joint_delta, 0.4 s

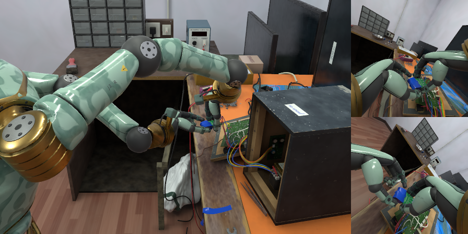R joints 115 -9 -35 56 -101 64 82, 537 -152 105, 5 -1 -100, 57 82 2, 20, tips 12 21 104, 18 54 105, 4 54 105. L joints 77 -23 69 58 8 84 8, 513 -138 106, 80 -54 -27, -57 -82 -1, 24, tips 13 -14 104, 13 -65 105, 5 -36 63. Torso joints 588. Camera -71 -603 517, 64 62 -47, 70 -72 0

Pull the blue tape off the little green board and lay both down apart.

R500500500500500500500486t502520494i499487495m500493497 L500500500500500500500491t500493500i500507500m500500500
